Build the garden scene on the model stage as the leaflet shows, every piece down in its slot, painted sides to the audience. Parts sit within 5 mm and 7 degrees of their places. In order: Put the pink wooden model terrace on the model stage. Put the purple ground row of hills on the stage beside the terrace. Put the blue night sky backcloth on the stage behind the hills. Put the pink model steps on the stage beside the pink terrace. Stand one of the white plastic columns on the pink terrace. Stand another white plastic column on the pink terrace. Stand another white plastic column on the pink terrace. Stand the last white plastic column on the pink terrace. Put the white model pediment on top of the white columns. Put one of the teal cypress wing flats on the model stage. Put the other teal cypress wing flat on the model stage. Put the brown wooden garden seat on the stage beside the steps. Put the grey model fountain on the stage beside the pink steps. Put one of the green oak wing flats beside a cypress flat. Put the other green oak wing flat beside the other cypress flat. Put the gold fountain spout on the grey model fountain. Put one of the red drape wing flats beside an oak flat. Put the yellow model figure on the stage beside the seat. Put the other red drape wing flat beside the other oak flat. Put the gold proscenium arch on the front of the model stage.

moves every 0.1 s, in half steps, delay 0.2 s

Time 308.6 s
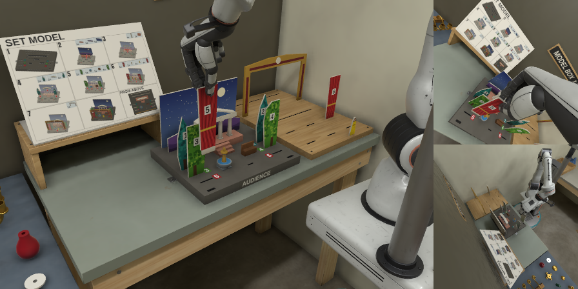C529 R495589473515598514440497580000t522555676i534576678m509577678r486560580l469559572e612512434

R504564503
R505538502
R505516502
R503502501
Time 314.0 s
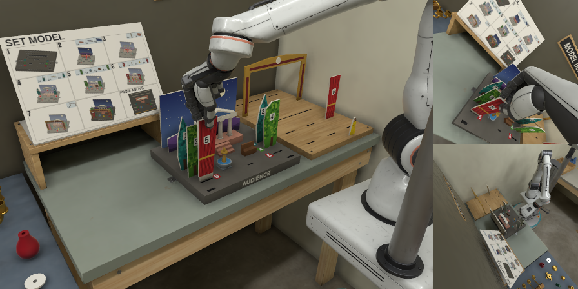C529 R494606474515597518443494582000t521555677i534576678m509577677r486561579l469559572e606513434

hold
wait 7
R503502501
R503506501
R503506501
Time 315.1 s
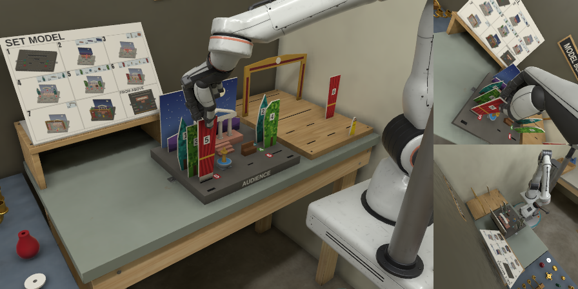C529 R495606474515597518443494582000t521555677i534576678m509577677r486561579l469559572e606513434

R502504499
R502504499
hold
R501502502
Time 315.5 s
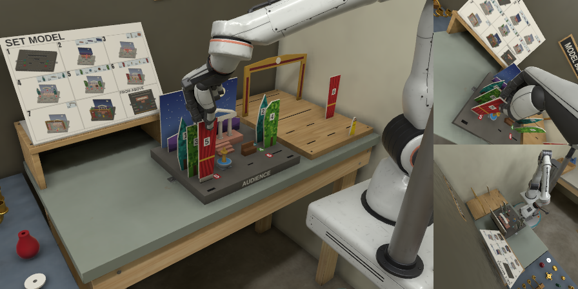C529 R495607474515597518443494582000t521555677i534576678m509577677r486561579l469559572e606513434

R501502502
R503504501
R504508500
R503510501
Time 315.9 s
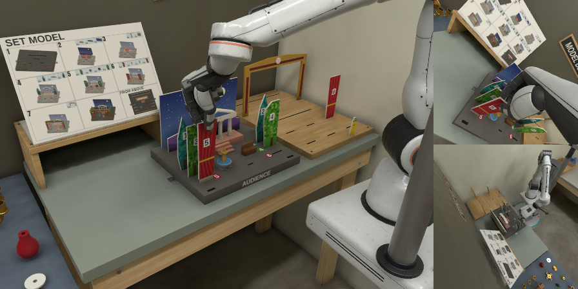C529 R495608474515597518443494582000t521555677i534576678m509577677r486561579l469559572e606513434

R502508499
R502508499
R502508499
R503506501
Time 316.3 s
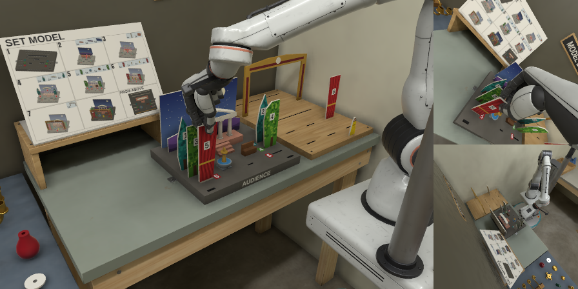C529 R495611474515597518443494582000t521555677i534576678m509577677r486561579l469559572e605513434

R503502501
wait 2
Rt501508498i499496499m500496499
Rt501500500i500499500m500499500
Rt500499500i500501500m500501500
Rt500499500i500502500m500502500
Rt500499500i500503500m500503500
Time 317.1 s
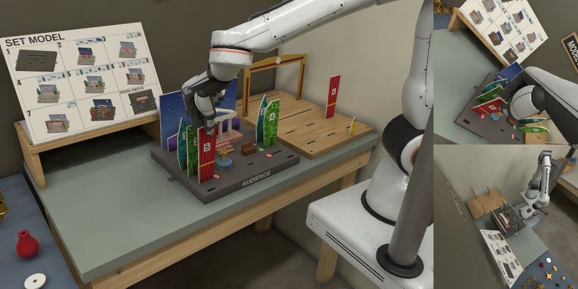C529 R495611474515597518443494582002t521554677i534576678m509577678r486561579l469559572e605513434

Rt500498500i500503500m500503500
Rt500492500i500509500m500508500r500498505l501498504
Rt500493500l500498504
Rr500497509l501497508
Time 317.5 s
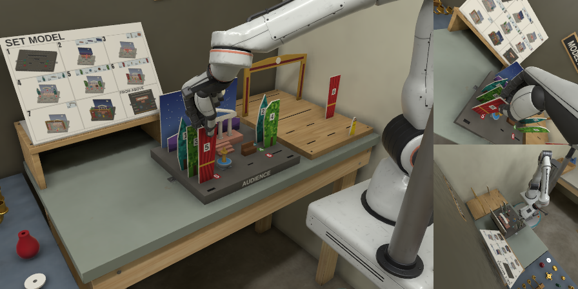C529 R495612474515597518443494582007t521552677i534580678m509581678r486561579l469559572e604513434

Rr500499506l500499505
Rr500500505l500500504
Rr500500503l501500502
Rr500500503l501500502
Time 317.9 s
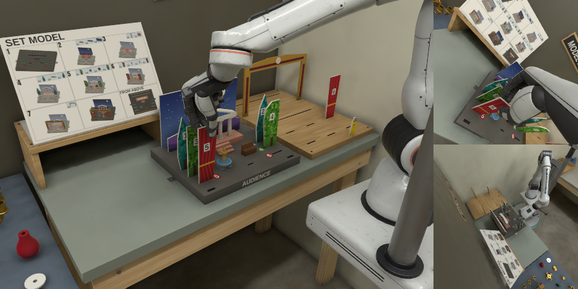C529 R495612474515597518443494582020t521546677i534587678m509587678r486558589l469556580e604513434

Rr500500503l501500502
Rr500499502l500500502
R503496501r500499502
R503482501
R503460501l501499501
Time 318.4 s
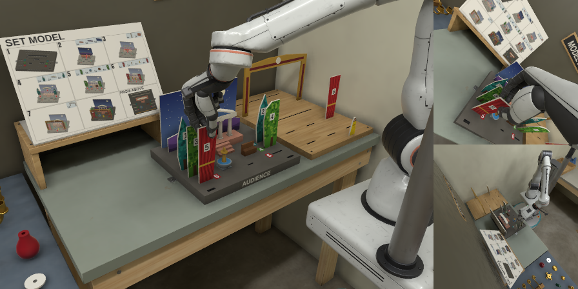C529 R495611474515597518443494582020t521545677i534587678m509587678r486557593l469556584e605513434

R511436508
R526416525
R549426549
R572462571497500499500
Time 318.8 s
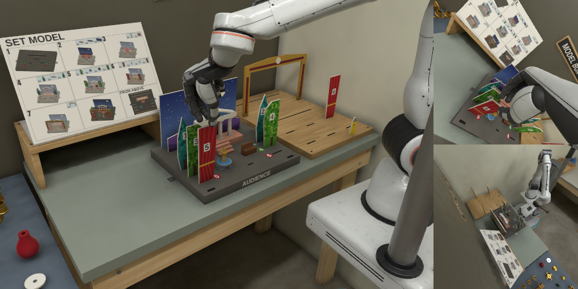C529 R497599476515597518443494582020t521545677i534587678m509587678r486557594l470555585e611512434

R585496585
R589510587497500499500
R589512587
R589512587499500498500
